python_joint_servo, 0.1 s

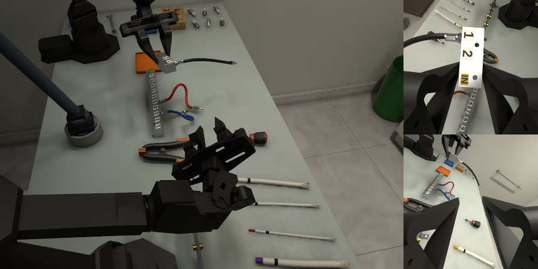R joints -3 -31 147 85 71 31, 288 -290 241, 31 93 -21, 81 -14 56, 35. L joints 63 4 96 20 40 152, 255 -2 221, 11 -68 -73, -99 -17 1, 30. Camera 151 -651 672, 20 62 -76, 95 -32 0
right.servo_j([-0.052, -0.542, 2.566, 1.487, 1.241, 0.543])
right.gripper.move(0.035)
left.servo_j([1.094, 0.073, 1.678, 0.341, 0.691, 2.654])
left.gripper.move(0.030)

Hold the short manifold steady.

right.servo_j([0.021, -0.473, 2.491, 1.449, 1.256, 0.480])
left.servo_j([1.157, 0.120, 1.596, 0.278, 0.687, 2.762])
left.gripper.move(0.026)
